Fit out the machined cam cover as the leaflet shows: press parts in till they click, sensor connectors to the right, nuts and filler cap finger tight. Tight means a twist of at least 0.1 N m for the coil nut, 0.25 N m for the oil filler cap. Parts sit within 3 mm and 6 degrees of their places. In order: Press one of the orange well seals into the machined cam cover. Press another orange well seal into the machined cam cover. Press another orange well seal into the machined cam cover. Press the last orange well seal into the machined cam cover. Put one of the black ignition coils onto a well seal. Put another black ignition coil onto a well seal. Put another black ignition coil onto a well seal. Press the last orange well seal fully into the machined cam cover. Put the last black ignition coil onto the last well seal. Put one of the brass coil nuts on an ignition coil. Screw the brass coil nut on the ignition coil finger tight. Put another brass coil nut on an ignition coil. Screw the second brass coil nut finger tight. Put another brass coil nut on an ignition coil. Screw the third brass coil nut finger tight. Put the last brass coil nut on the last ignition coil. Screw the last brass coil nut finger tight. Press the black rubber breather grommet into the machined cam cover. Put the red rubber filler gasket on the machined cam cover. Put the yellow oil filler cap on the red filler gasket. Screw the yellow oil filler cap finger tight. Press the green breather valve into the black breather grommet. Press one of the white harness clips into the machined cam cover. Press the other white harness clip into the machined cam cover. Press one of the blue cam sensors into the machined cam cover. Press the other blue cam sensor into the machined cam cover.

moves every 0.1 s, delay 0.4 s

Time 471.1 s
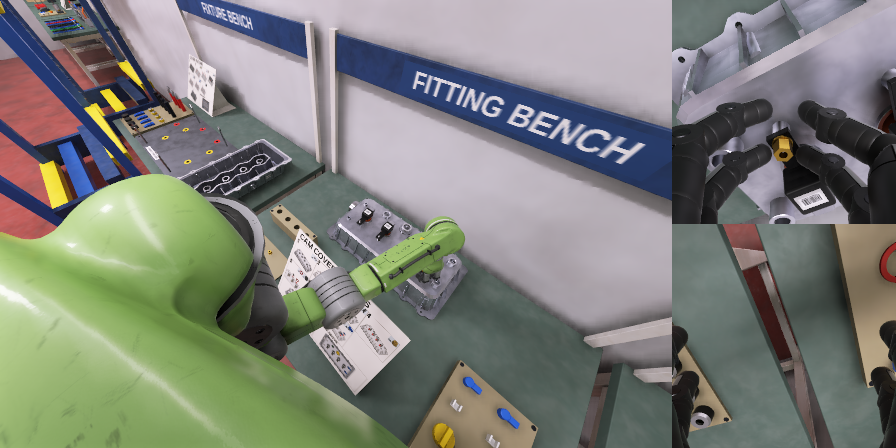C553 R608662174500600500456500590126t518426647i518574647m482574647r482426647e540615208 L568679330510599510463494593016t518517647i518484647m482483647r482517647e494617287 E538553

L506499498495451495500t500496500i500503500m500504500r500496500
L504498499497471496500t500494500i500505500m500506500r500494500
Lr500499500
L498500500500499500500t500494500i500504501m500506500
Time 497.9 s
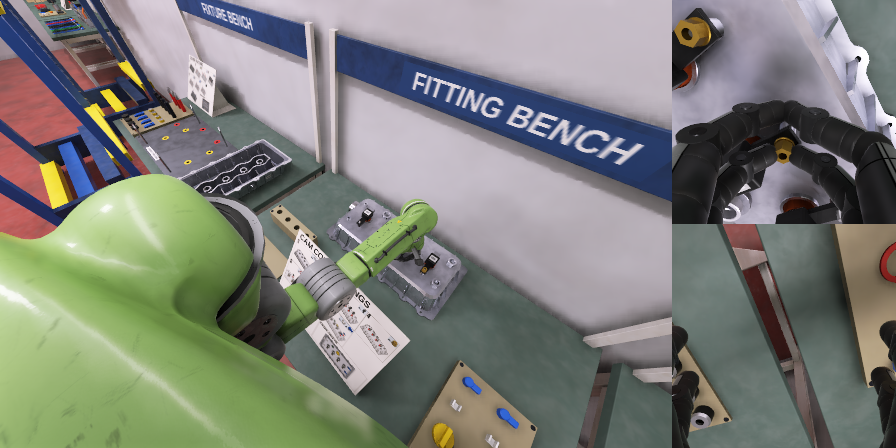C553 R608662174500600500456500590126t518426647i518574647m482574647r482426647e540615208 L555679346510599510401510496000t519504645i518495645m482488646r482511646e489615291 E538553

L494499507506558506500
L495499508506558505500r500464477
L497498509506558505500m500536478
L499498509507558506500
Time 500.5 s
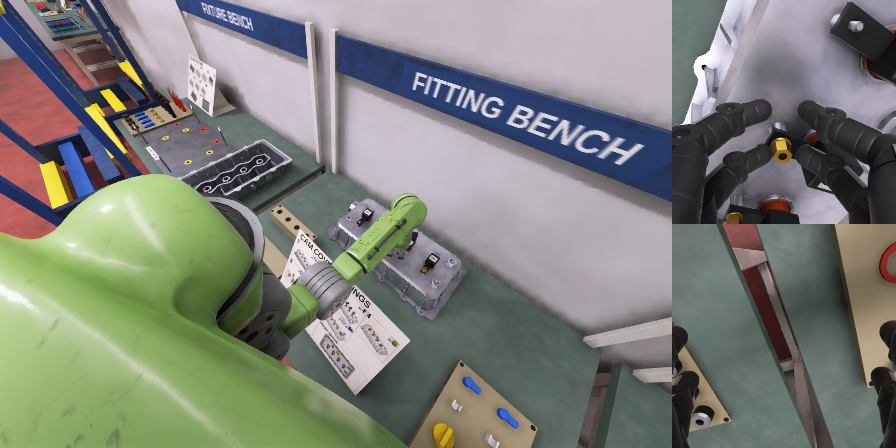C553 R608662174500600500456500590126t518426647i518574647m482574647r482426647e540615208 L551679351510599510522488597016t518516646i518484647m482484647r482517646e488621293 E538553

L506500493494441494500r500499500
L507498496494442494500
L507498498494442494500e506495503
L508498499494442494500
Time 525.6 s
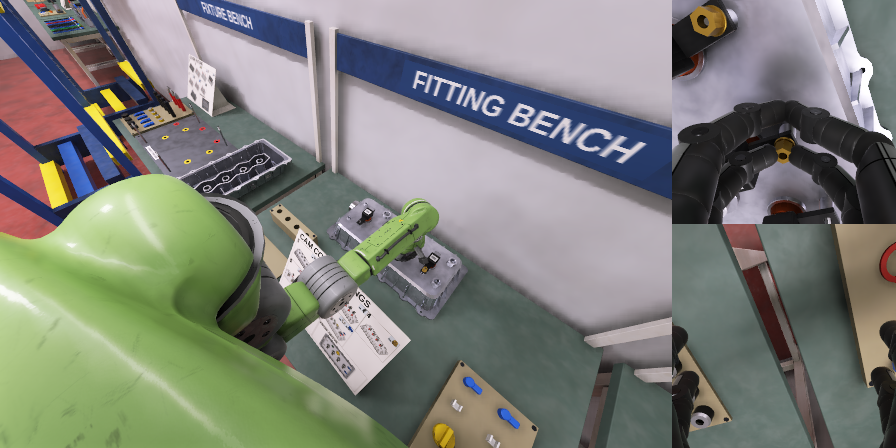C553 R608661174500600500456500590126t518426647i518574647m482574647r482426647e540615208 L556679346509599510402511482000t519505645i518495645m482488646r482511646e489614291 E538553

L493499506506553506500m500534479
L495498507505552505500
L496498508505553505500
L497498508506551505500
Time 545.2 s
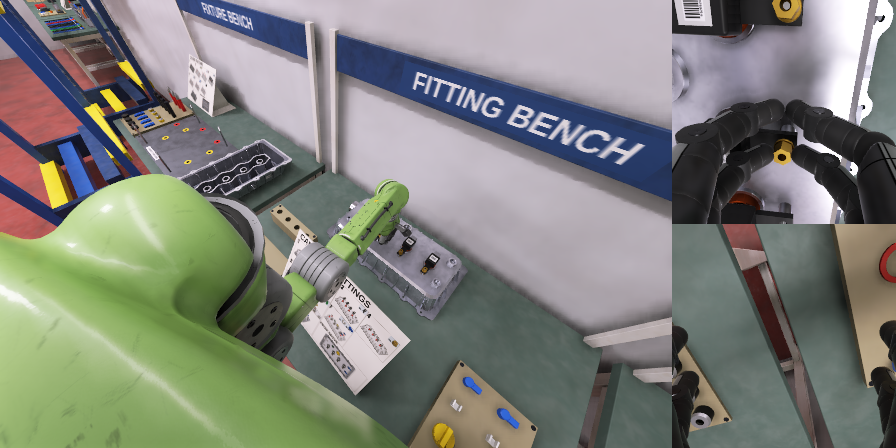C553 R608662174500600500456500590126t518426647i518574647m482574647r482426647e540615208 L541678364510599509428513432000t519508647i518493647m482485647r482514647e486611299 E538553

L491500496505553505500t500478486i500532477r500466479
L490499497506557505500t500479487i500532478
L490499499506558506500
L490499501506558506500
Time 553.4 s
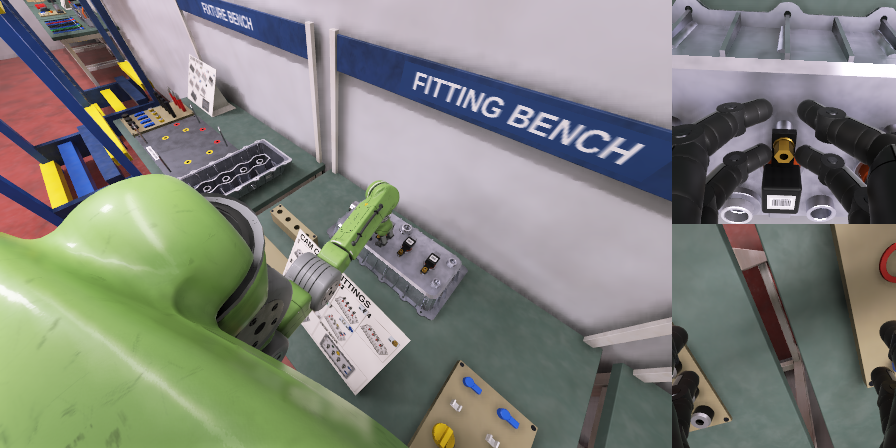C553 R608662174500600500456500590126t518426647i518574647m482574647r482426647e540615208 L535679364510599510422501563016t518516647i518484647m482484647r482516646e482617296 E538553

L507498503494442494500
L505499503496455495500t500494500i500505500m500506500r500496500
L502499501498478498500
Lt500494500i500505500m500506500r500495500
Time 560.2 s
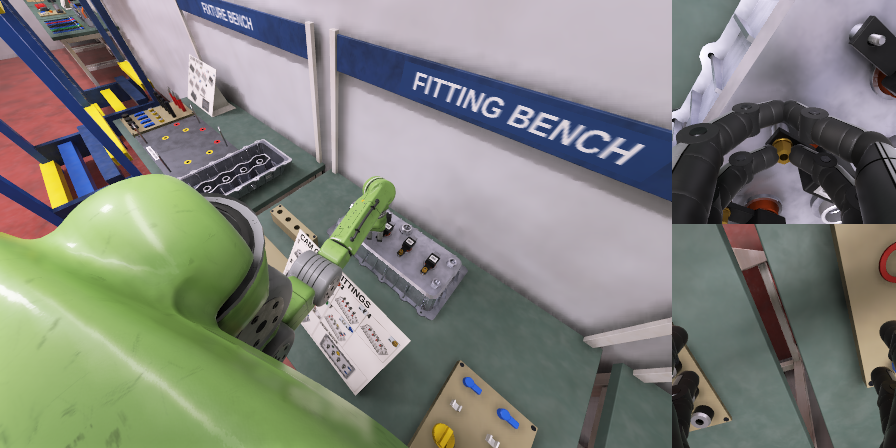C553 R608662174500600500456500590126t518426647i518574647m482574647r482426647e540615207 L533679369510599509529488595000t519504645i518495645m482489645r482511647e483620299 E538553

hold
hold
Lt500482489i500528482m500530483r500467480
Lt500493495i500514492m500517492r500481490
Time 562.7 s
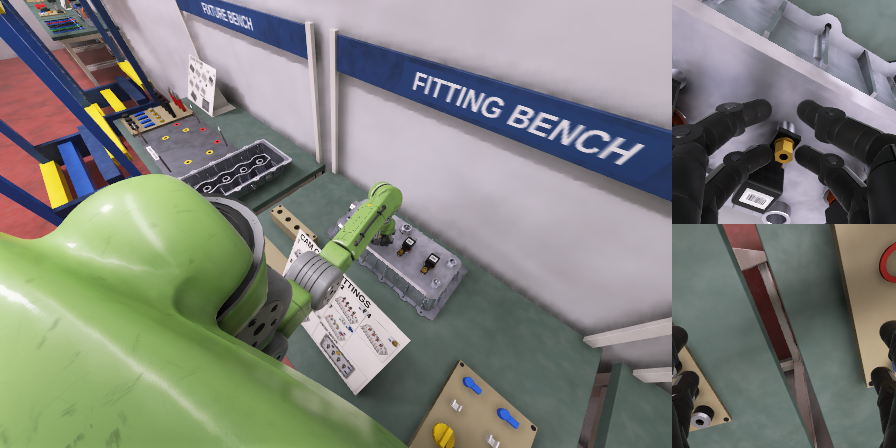C553 R608662174500600500456500590126t518426647i518574647m482574647r482426647e540615208 L537679363509599510403507523016t518516647i518484647m482484647r482516646e483615296 E538553

L502499501498479497500m500505500
Lt500494500i500505500m500501500r500495500
Lt500494500i500506500r500499500
Lt500494500i500506500
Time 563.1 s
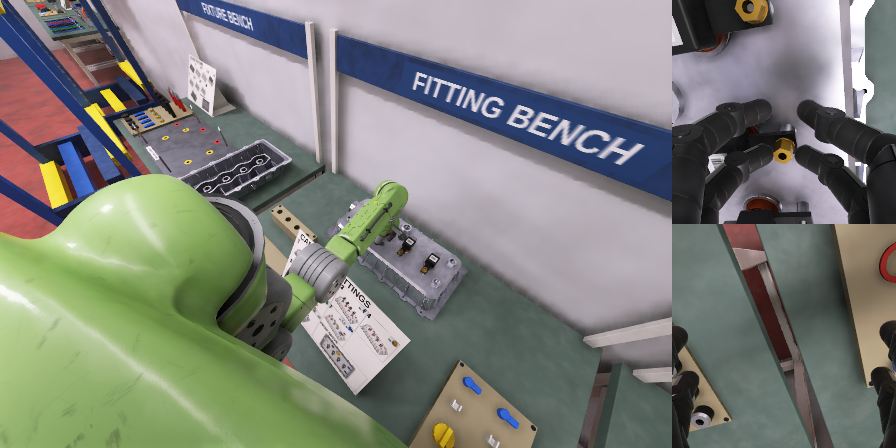C553 R608662174500600500456500590126t518426647i518574647m482574647r482426647e540615208 L540679364509599510420513441016t518516647i518484647m482485647r482516646e486611298 E538553

L499499500500500500500i500506500
L497500499501513502500t500497498i500504498m500506498r500495498
L494501497504537504500t500490494i500515492m500517493r500483493
L491501496506553505500t500482489i500526484m500529485r500472485
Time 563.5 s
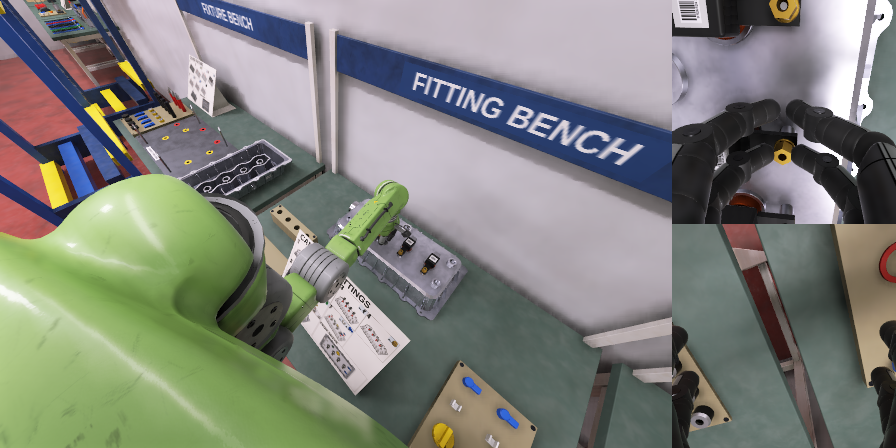C553 R608662174500600500456500590126t518426647i518574647m482574647r482426647e540615208 L541679364510599509427513433001t519507647i518490647m482485647r482513647e486612298 E538553

L490500497506557505500t500476485i500533477m500535478r500464478
L490500500505558506500m500535478r500465478
L491499502506559506500
L491499503506559506500t500478486
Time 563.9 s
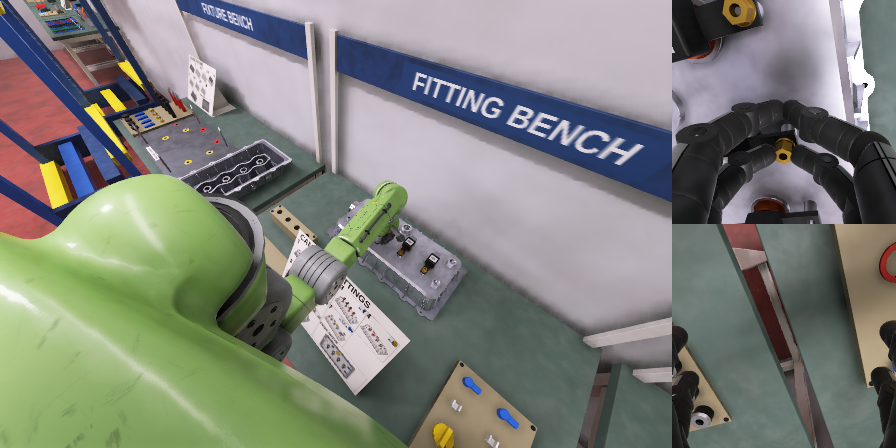C553 R608662174500600500456500590126t518426647i518574647m482574647r482426647e540615208 L539679364509599510407512465000t519505646i518494646m482488646r482512646e485613298 E538553

L492499505506558506500m500534479
L494499506506558506500
L496498507506558506500
L497498508506558505500
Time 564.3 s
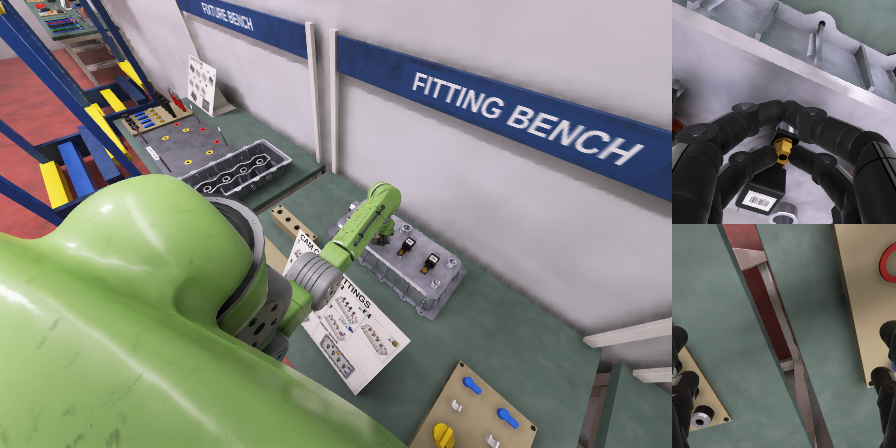C553 R608662174500600500456500590126t518426647i518574647m482574647r482426647e540615208 L535680364510599510414504551000t519504645i518494646m482488646r482511646e483617296 E538553

L499498508506558505500
L502497508507558506500
L504497507507559506500m500533480
L503498505505545504500t500481488i500529481m500530483r500468480
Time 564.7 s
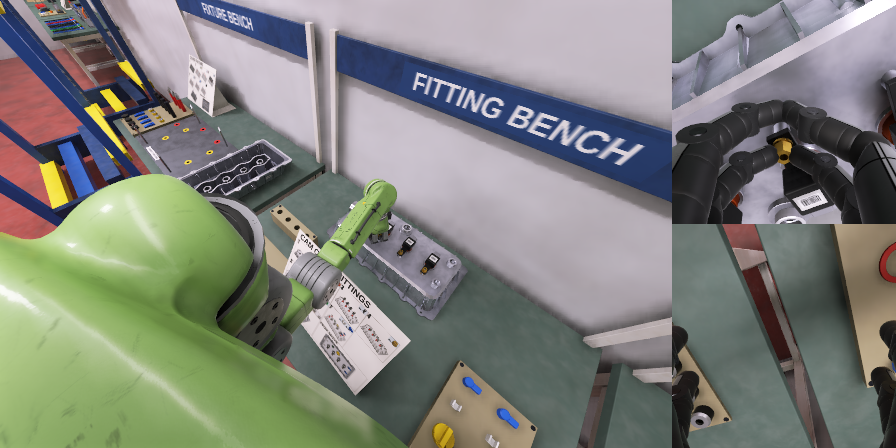C553 R608662174500600500456500590126t518426647i518574647m482574647r482426647e540615208 L533680367510599510485492599000t519504645i518494646m482489645r482511646e483619298 E538553

L501498502502521501500t500493495i500515491m500517492r500481490
L500498500501505500500t500507500i500497499m500501500r500498498
Lt500512501i500490501m500495501r500504499
Lm500494502r500504500
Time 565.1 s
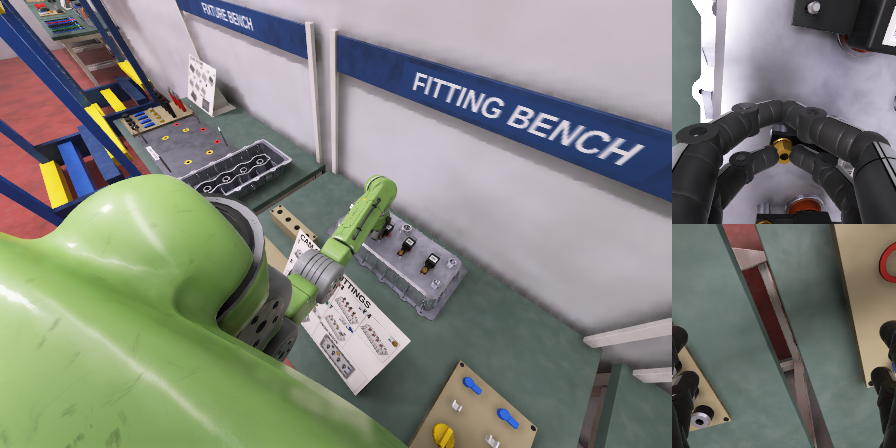C553 R608662174500600500456500590126t518426647i518574647m482574647r482426647e540615207 L534679371510599509566486574000t519504645i518494646m482489645r482512647e484621301 E538553

L499500499i500492502m500495501r500504500
Lm500498501r500502501
hold
L498500498499487499500m500501500
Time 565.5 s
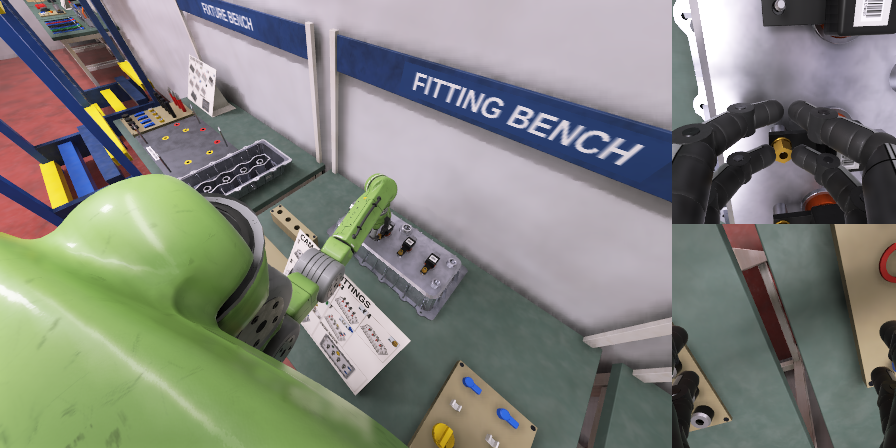C553 R608662174500600500456500590126t518426647i518574647m482574647r482426647e540615208 L535679371510599510573486567007t518513646i518489645m482486646r482514646e485622302 E538553

L496501495496463496500
L496501492495447494500
L496501491494443494500r500502500
L498501490494442494500r500501500
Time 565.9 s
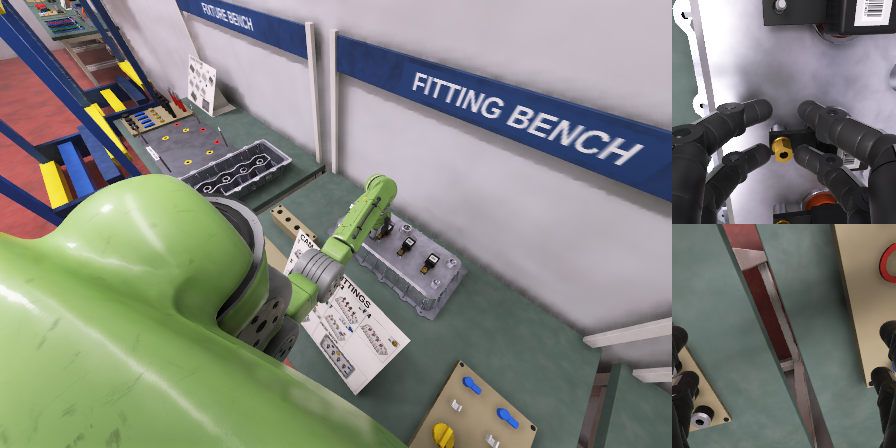C553 R608662174500600500456500590126t518426647i518574647m482574647r482426647e540615208 L535679371510599510571486569016t518516646i518484647m482483647r482515646e485622301 E538553

L501500490494442495500r500500499
L503500491494442495500r500499500
L504500493494442494500
L505500494494442494500
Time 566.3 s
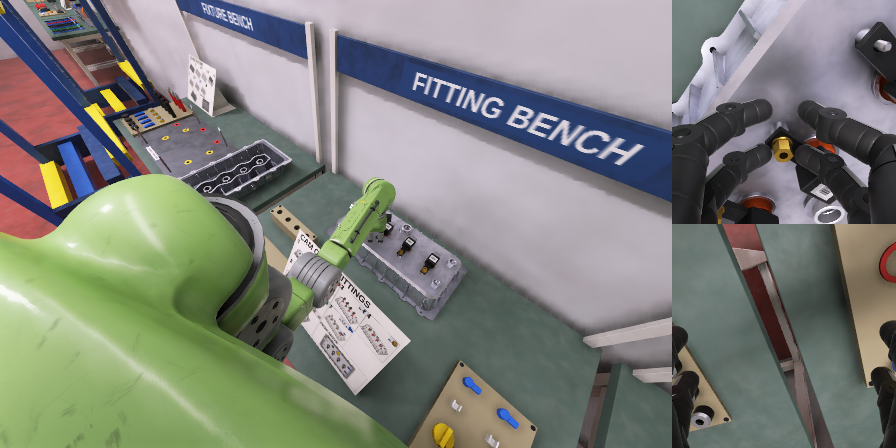C553 R608662174500600500456500590126t518426647i518574647m482574647r482426647e540615208 L533679368511599510501490599016t518516646i518484647m482484647r482517647e483621298 E538553

L507499495494442494500
L508498496494442494500
L508498499494442494500
L508498501494442494500
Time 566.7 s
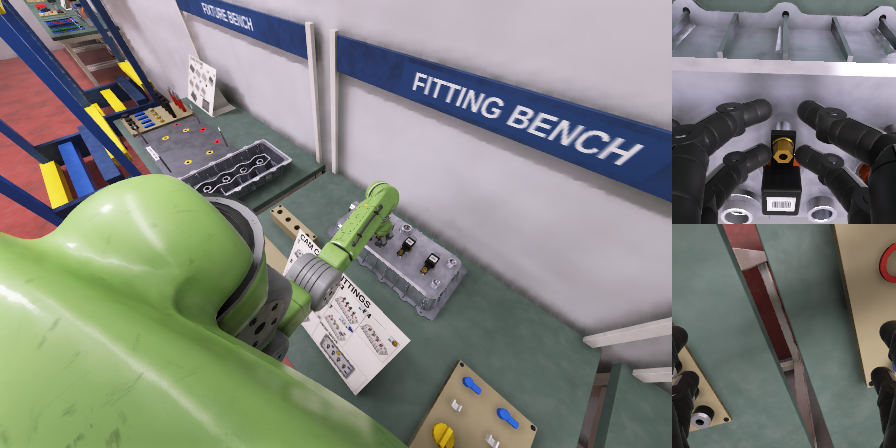C553 R608662174500600500456500590126t518426647i518574647m482574647r482426647e540615208 L535680364510599510423501563016t518516646i518484647m482484647r482516647e482618296 E538553

L507498503494442494500
L505498503496455495500t500496501i500505500m500506500r500495500
L502499501498479497500t500496500m500505500
L500500500500495499500t500495500i500505500m500501500r500495500
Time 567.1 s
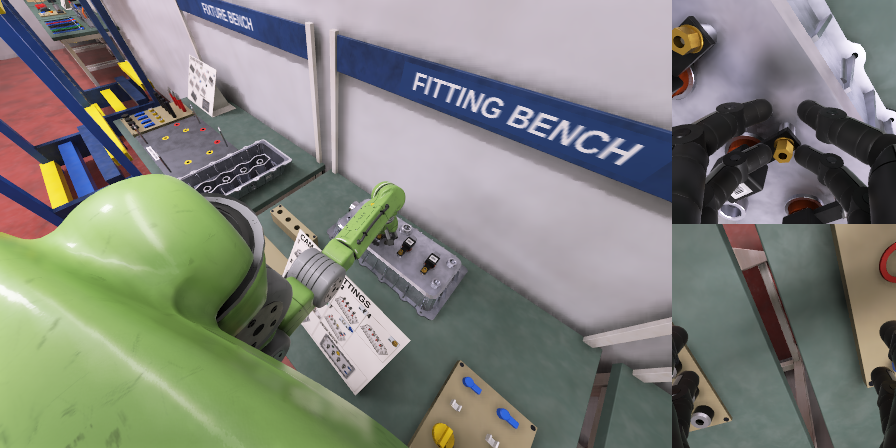C553 R608662174500600500456500590126t518426647i518574647m482574647r482426647e540615208 L539679364509599510403511479016t518516646i518484647m482484647r482516647e484614297 E538553

Lt500494500i500506500r500499500
Li500505500m500499499
Lt500495500i500506500r500500499
Lt500498499i500504498m500505498r500494498
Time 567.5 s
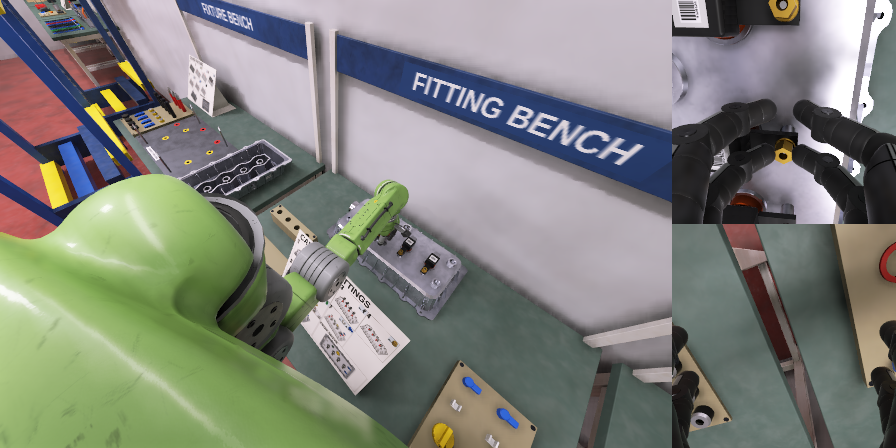C553 R608662174500600500456500590126t518426647i518574647m482574647r482426647e540615208 L541679364510599509427513433009t519513647i518488647m482487647r482514647e486611299 E538553

Lt500491495i500514493m500517494r500483493
L497499498501513501500t500483490i500525484m500529486r500471485
L494499497503537504500t500477485i500532477m500536478r500464477
L492500496505553505500t500478486i500531478
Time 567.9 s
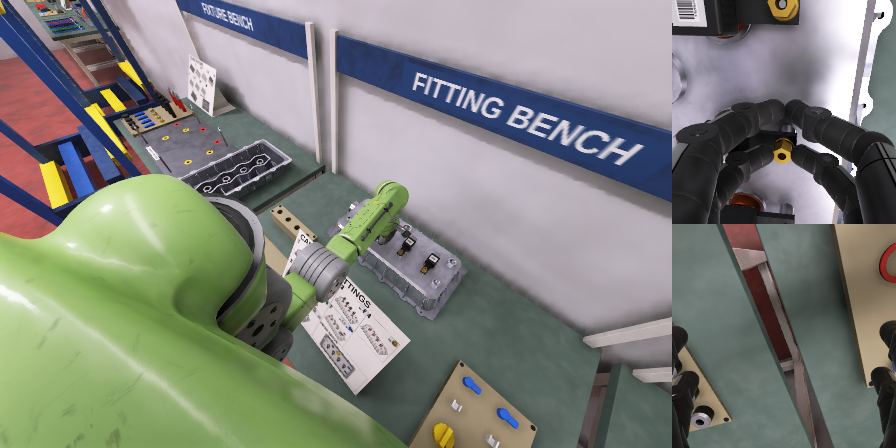C553 R608662174500600500456500590126t518426647i518574647m482574647r482426647e540615208 L541679364509599510427514433000t519507647i518493647m482485647r482513647e486611299 E538553

L490500497506558505500i500531479r500465478
L490500500506559506500t500479487
L491499501506558506500
L491499503506558506500
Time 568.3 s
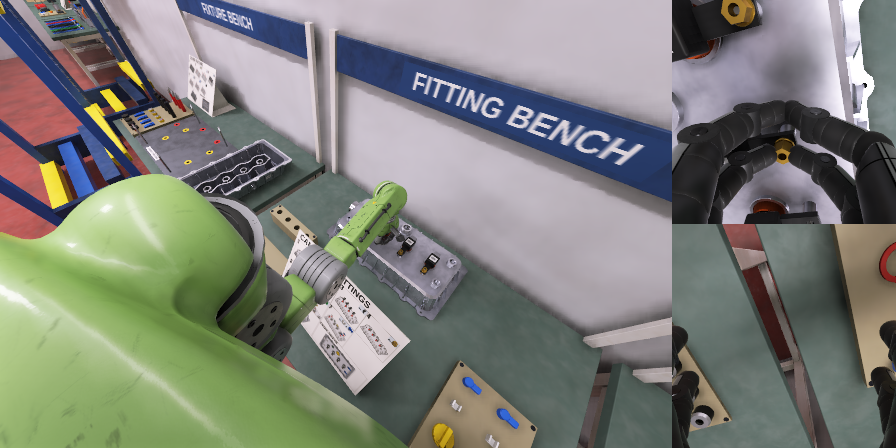C553 R608662174500600500456500590126t518426647i518574647m482574647r482426647e540615207 L539679363509599509407512465000t519505645i518495645m482488646r482511646e485612298 E538553

L492499505506558505500
L494498506506558506500m500534479
L496498507507558506500
L497498508506558505500
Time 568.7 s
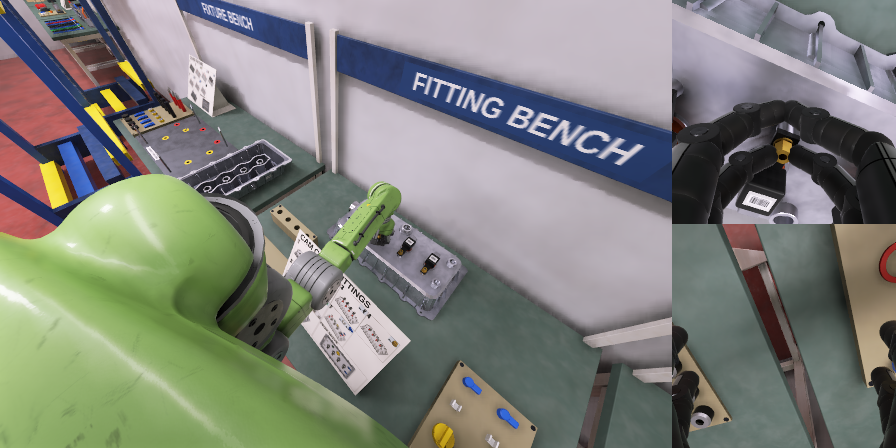C553 R608662174500600500456500590126t518426647i518574647m482574647r482426647e540615208 L535680364510599510414503551000t519505645i518495645m482488646r482511646e483616296 E538553

L499498508506559505500r500464477
L501498508507559506500
L503497507507558506500m500533480
L503497505505544504500
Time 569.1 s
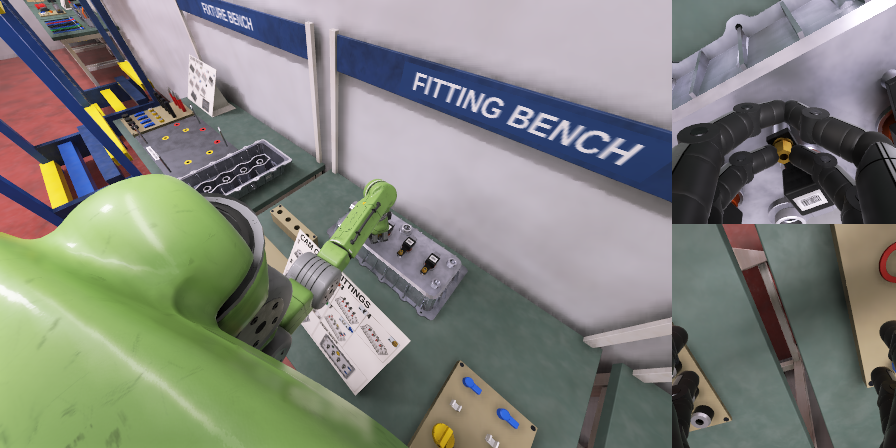C553 R608662174500600500456500590126t518426647i518574647m482574647r482426647e540615207 L533680367510599510485492599000t519505645i518495645m482489645r482512647e483619297 E538553

L502498502502521501500
L500499500501505500500
hold
hold
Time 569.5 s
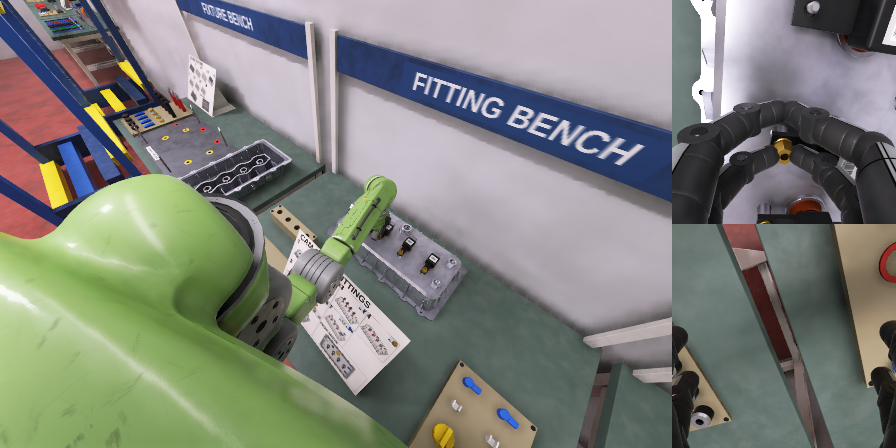C553 R608662174500600500456500590126t518426647i518574647m482574647r482426647e540615207 L534679371510599509566486574000t519505645i518495645m482489645r482512647e484621301 E538553

Lt500482489i500528482m500530483r500467480
Lt500493495i500513492m500517492r500480490
Lt500506501i500495500m500501500r500498498
Lt500511502i500488502m500495502r500504500
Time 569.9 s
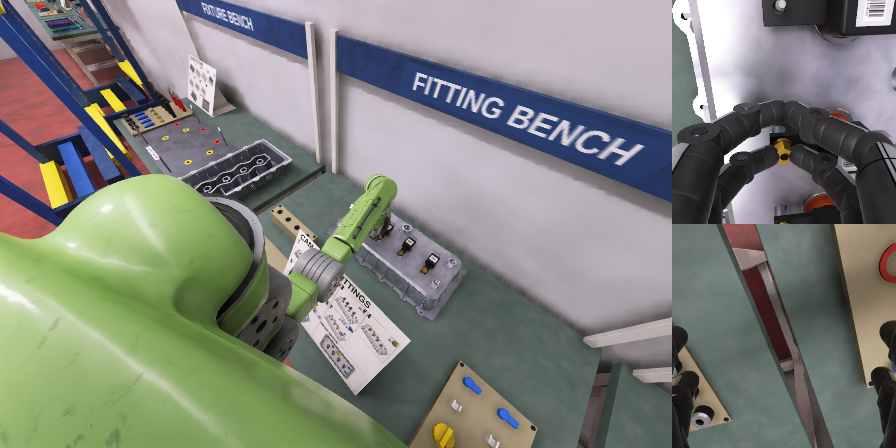C553 R608662174500600500456500590126t518426647i518574647m482574647r482426647e540615208 L535679371510599510573486566000t519505645i518495645m482489645r482512647e485621302 E538553

Lt500509502i500489502m500494501r500504499
Lm500495501r500504500
Lm500498500r500504500
hold
L498500497499487499500m500501500r500504501
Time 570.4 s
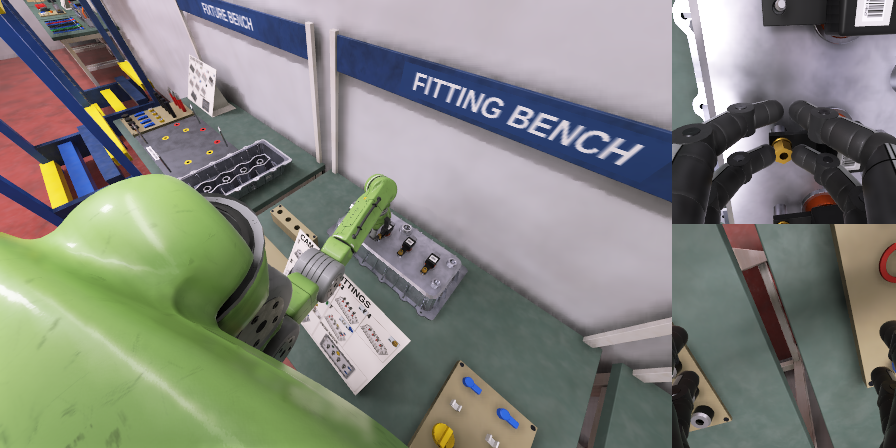C553 R608662174500600500456500590126t518426647i518574647m482574647r482426647e540615208 L535679371510599510573486567008t518513646i518489646m482486646r482514647e485621302 E538553

L496500494496463496500r500504501
L496501492494448495500
L497501492494443494500
L498500491494442494500r500500501
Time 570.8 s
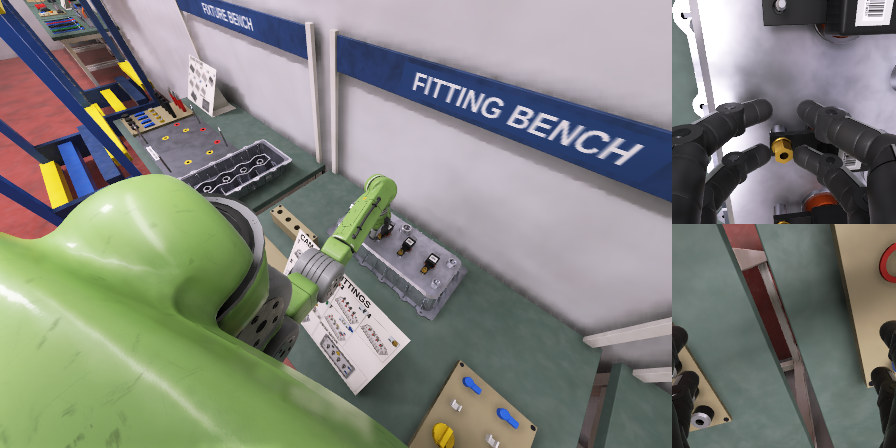C553 R608662174500600500456500590126t518426647i518574647m482574647r482426647e540615208 L535679371511599510571486569016t519516647i518484646m482483647r482515646e485621302 E538553

L500500490494442495500r500498500
L503500491494442495500
L504500492494442494500
L505500494494442494500
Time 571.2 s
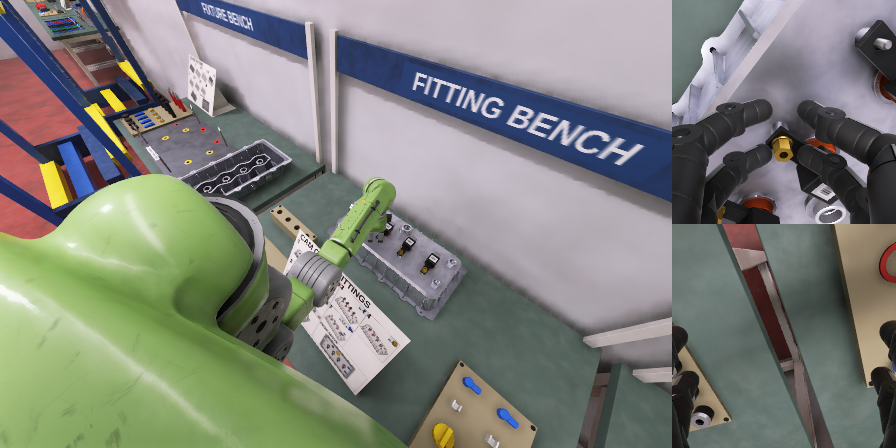C553 R608662174500600500456500590126t518426647i518574647m482574647r482426647e540615208 L533680368511599510501490599016t518516647i518484647m482484647r482518647e483620299 E538553

L507499495494442494500
L508498497494442494500
L508499499494442494500e506494504
L508498501494442494500e506494505
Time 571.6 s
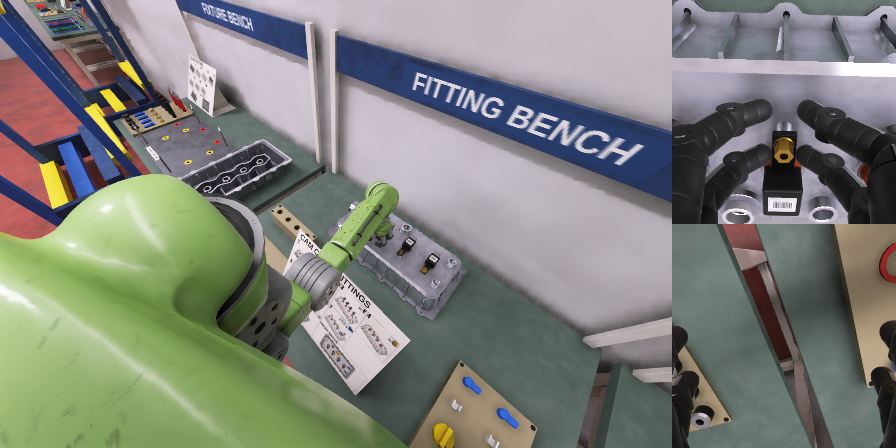C553 R608662174500600500456500590126t518426647i518574647m482574647r482426647e540615208 L535680364510599510423501564016t519516647i518484647m482484647r482517647e482617296 E538553

L507498502494441494500e506494506
L505498503496455495500t500494500i500505500m500505500r500495500e505495505
L502500501498479498500e502497502
Lt500494500i500505500m500505500r500495500
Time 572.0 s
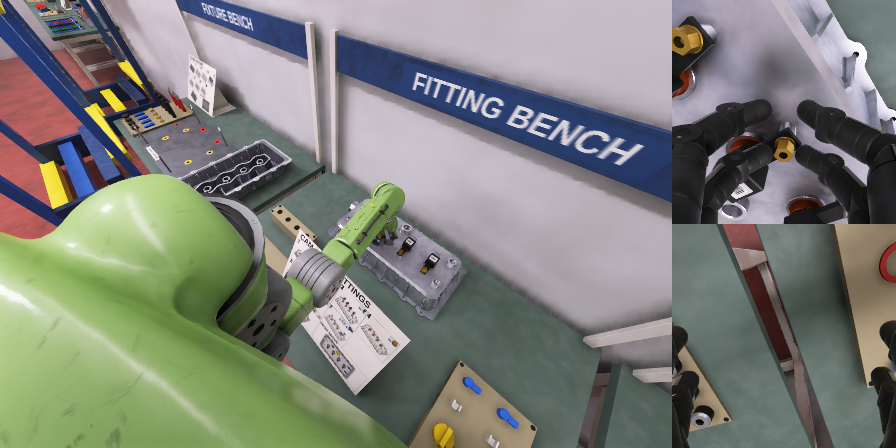C553 R608662174500600500456500590126t518426647i518574647m482574647r482426647e540615208 L539680364510599510403511480016t519516647i518484647m482484647r482517647e484614297 E538553

Lt500494500i500505500m500499500r500499500
Lt500494500i500505500
Li500505500
L497500499501513501500t500499499m500502499r500498499
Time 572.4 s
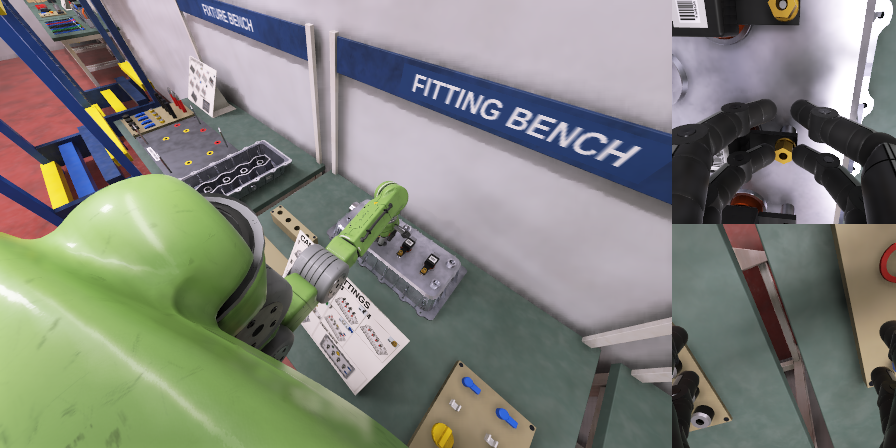C553 R608663174500600500456500590126t518426647i518574647m482574647r482426647e540616208 L541680364509599510427513433007t519511647i518488647m482487647r482514647e486613299 E538553

L494500497504537503500t500493497i500509496m500511496r500489496
L492501496505553505500t500485492i500521488m500523489r500476489
L490501497506558506500t500477486i500531479m500534481r500465480
L490500500506558506500t500476484i500533477m500536478r500464477
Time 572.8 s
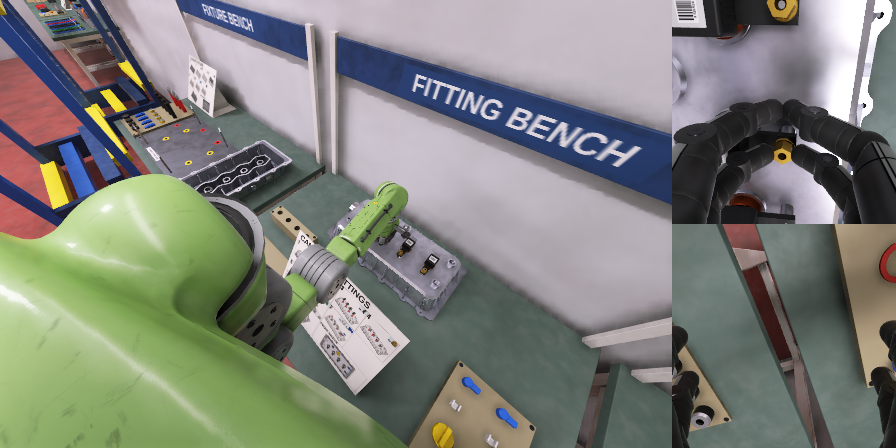C553 R608663174500600500456500590126t518426647i518574647m482574647r482426647e540616208 L541680364509599510425513436000t519506647i518492647m482486647r482513647e486613299 E538553

L491499501506558506500t500477485
L492499503506558506500
L492499505506558506500
L494498506506559506500
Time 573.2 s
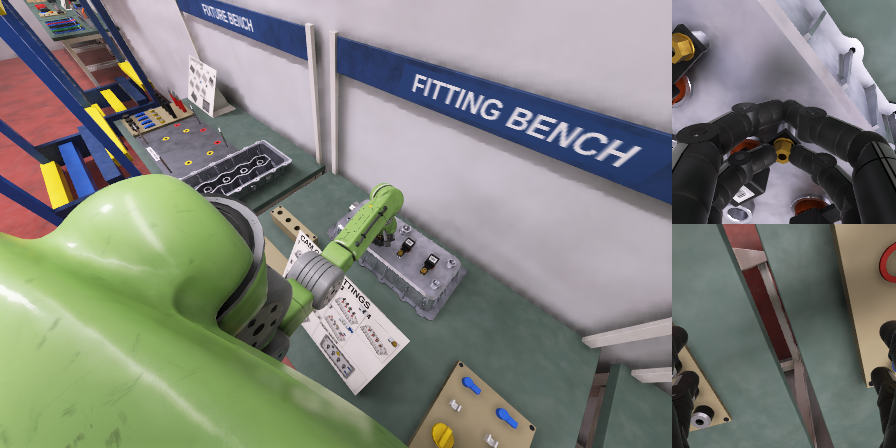C553 R608663174500600500456500590126t518426647i518574647m482574647r482426647e540616208 L537681363510599510401509509000t519504646i518494646m482488646r482511646e484616296 E538553

L495498507506558506500
L497498508506558505500m500534479
L499498508506559505500
L502497508507558506500
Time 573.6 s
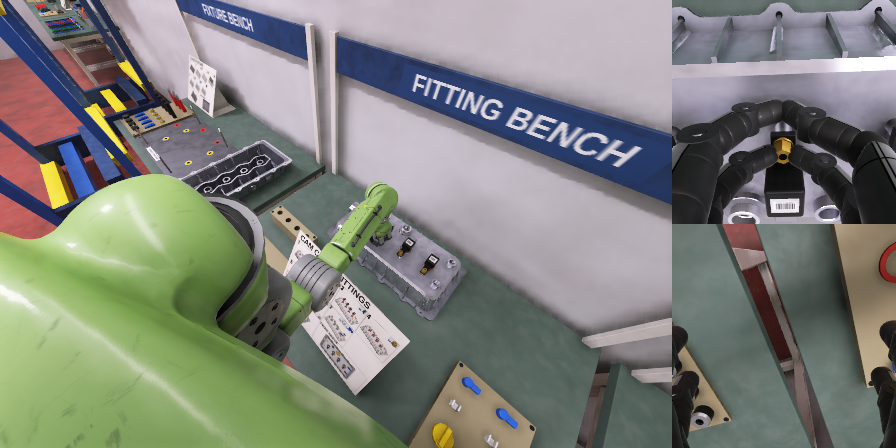C553 R608663174500600500456500590126t518426647i518574647m482574647r482426647e540616208 L534681365510599510445497583000t519503645i518494646m482489646r482511646e482619296 E538553

L504497507507558506500
L503498505505545504500t500480488i500529481m500531483r500467480
L501498502502521501500t500493495i500515491m500517492r500481490
L500499500501505500500t500507500i500497499m500501500r500498498
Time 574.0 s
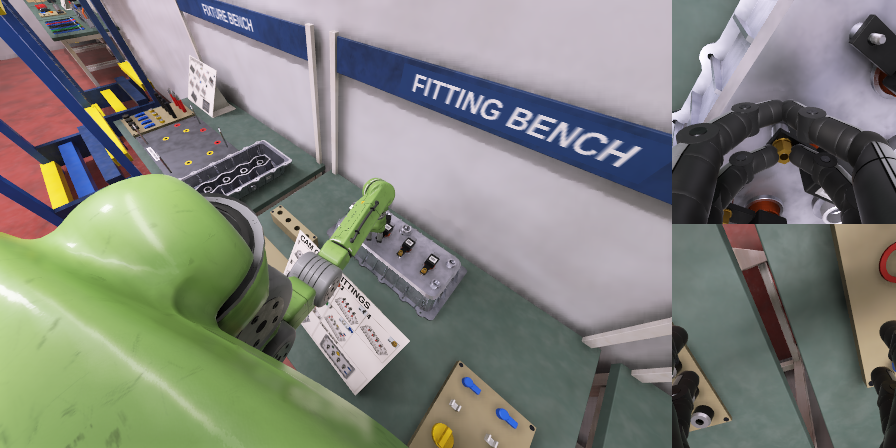C553 R608663174500600500456500590126t518426647i518574647m482574647r482426647e540616208 L533681369510599509530488595000t519503645i518494646m482489645r482512647e483622299 E538553

Lt500512501i500490501m500495501r500504499
Lm500494501r500504499
Lm500495501r500504500
L499500499m500498500
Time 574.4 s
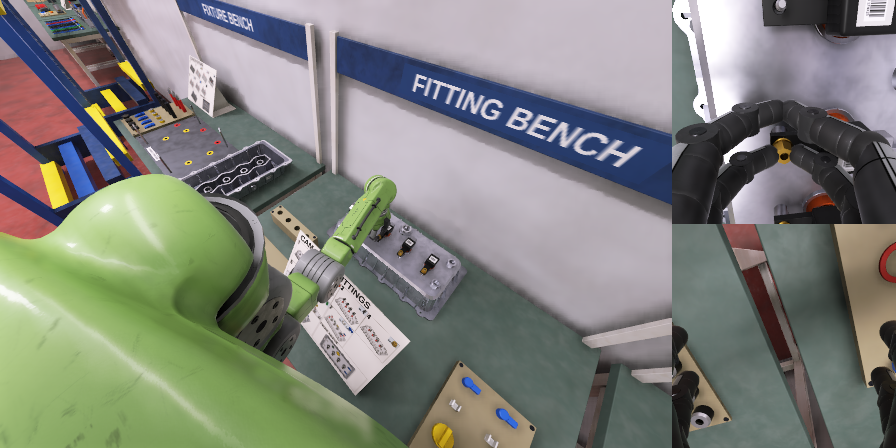C553 R608663174500600500456500590126t518426647i518574647m482574647r482426647e540616207 L535680371510599509574486566000t519505646i518494645m482489645r482512647e485623302 E538553

Lr500504501
L498500498499487499500m500501500
L496500495496463496500
L496501492495447495500r500504501
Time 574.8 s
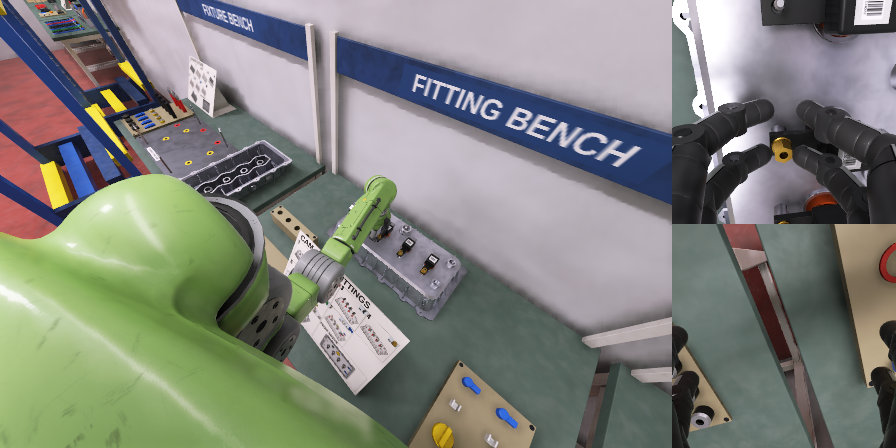C553 R608663174500600500456500590126t518426647i518574647m482574647r482426647e540616208 L535680371511599510574486566015t518516647i518485646m482483647r482515646e485623302 E538553

L497502491494443495500
L498501491494442494500r500501500
L500500491494442494500r500498500
L503499491494442494500
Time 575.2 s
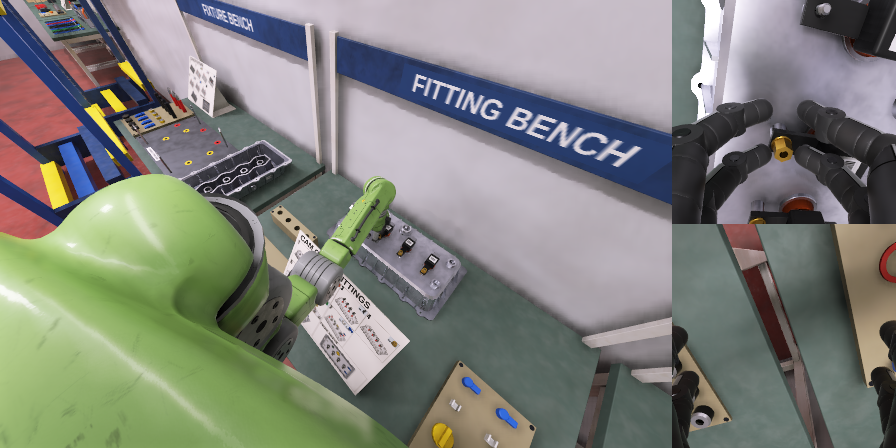C553 R608663174500600500456500590126t518426647i518574647m482574647r482426647e540616208 L534680370511599510544486589015t519516647i518484647m482484647r482517646e484622300 E538553

L504500492494442494500
L505500493494441494500
L507499495494442494500
L508498497494443494500
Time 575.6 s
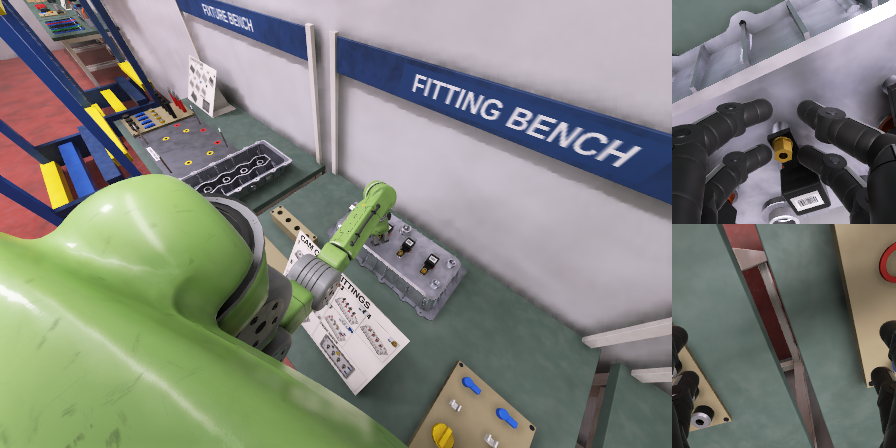C553 R608663174500600500456500590126t518426647i518574647m482574647r482426647e540616208 L534681366510599510458495591016t518516647i518484647m482484647r482518647e482620297 E538553

L508498499494442494500
L508498500494441494500
L508498502494442494500
L505499503496456495500t500495500i500505500m500505500r500495500
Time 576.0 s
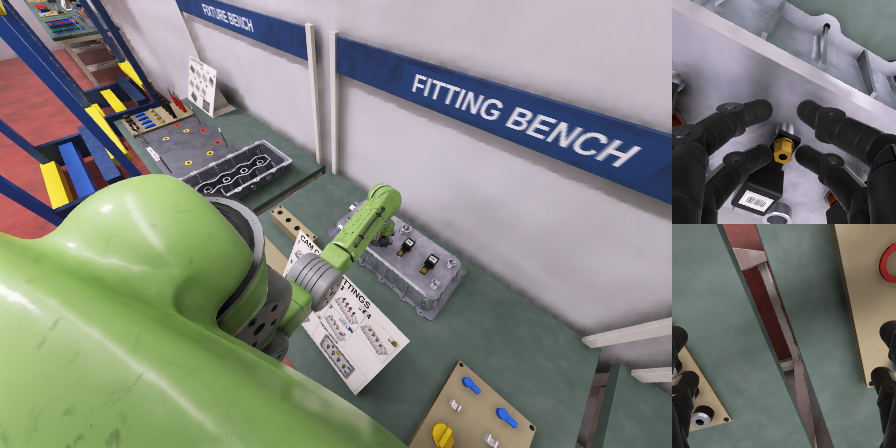C553 R608663174500600500456500590126t518426647i518574647m482574647r482426647e540616208 L537681364510599510403507525016t519516647i518484647m482484647r482517647e483617296 E538553

L501499502498479498500
L499499500499495499500t500495500i500505500m500499500r500494500
L499500499t500495500i500505500m500499500r500499500
L499500499500500500500t500495500i500505500
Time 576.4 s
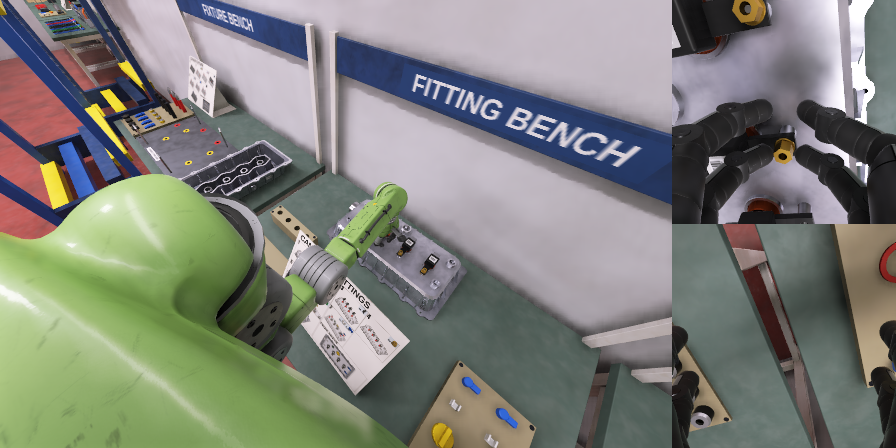C553 R608663174500600500456500590126t518426647i518574647m482574647r482426647e540616208 L540680364509599510419513442015t518516647i518484647m482485646r482516647e486613298 E538553

Lt500495500i500505500
Lt500499499i500502499m500502499r500497498
Lt500494497i500510495m500511496r500487495
L498500499501512501500t500486492i500521488m500523489r500476488
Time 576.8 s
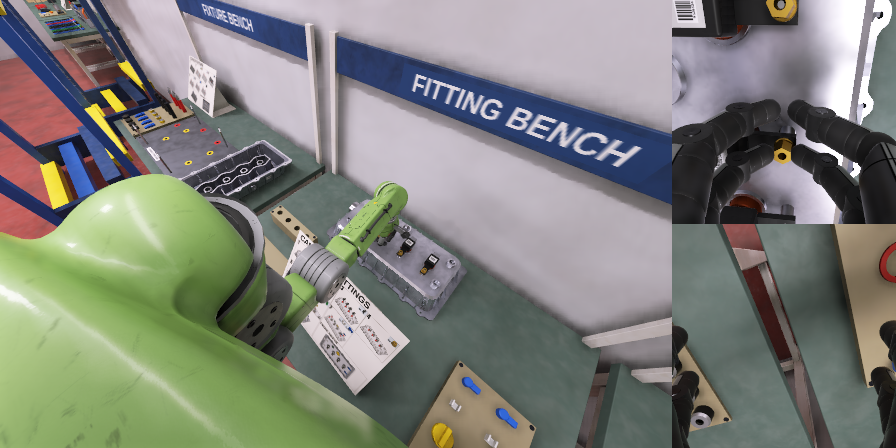C553 R608663174500600500456500590126t518426647i518574647m482574647r482426647e540616208 L541680364510599509426513434002t519509647i518490647m482485647r482513647e486612299 E538553

L495500497503534503500t500478486i500531479m500534480r500466479
L492500497505548504500t500478486i500532478m500535479r500465478
L491500498506552505500m500534479r500465478
L491499499506553505500i500531479
L491499501505553505500
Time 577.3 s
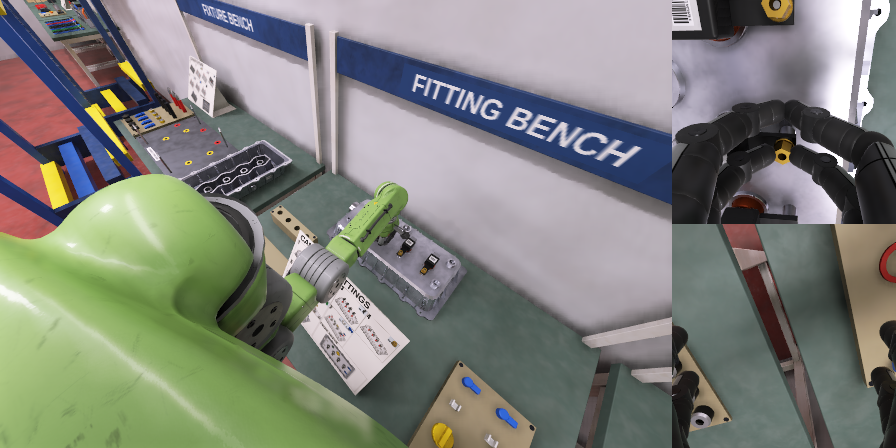C553 R608663174500600500456500590126t518426647i518574647m482574647r482426647e540616208 L540680364509599509422513439000t519505646i518494646m482487646r482511646e486613298 E538553

L492499503505553506500
L493499504506553506500
L494498505506553505500
L495498506506553505500m500533480
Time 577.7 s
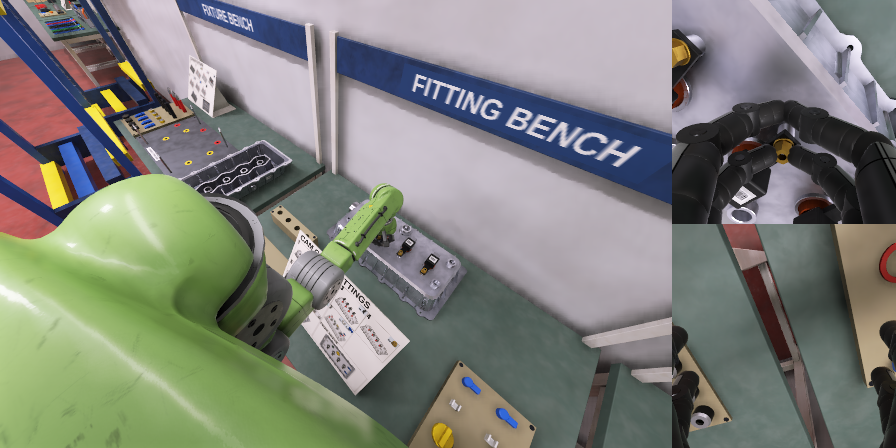C553 R608663174500600500456500590126t518426647i518574647m482574647r482426647e540616208 L537681363510599510401509512000t519504645i518495645m482488646r482511646e483616296 E538553

L496498507506553505500
L498498507505553505500
L499498506505546505500
L500498504504533503500
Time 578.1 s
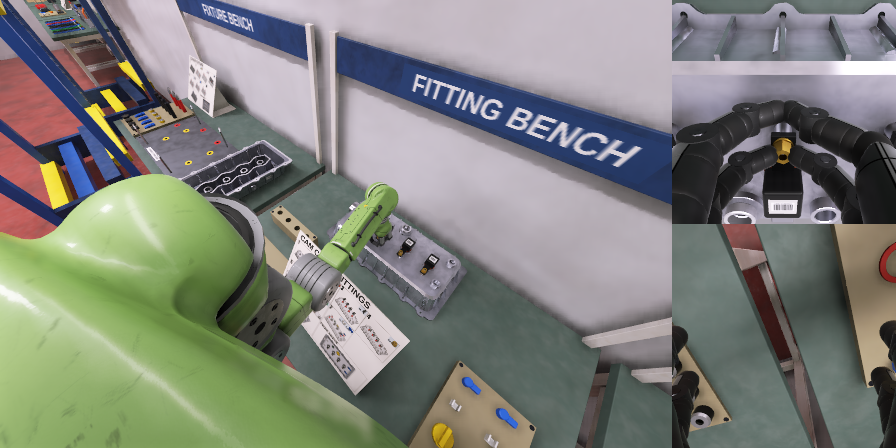C553 R608663174500600500456500590126t518426647i518574647m482574647r482426647e540616208 L534681365510599510440498580000t519504645i518495645m482489645r482511646e482619297 E538553

L500498502503521502500
L500498501502513501500
L500498500501509500500
L500499500501506500500
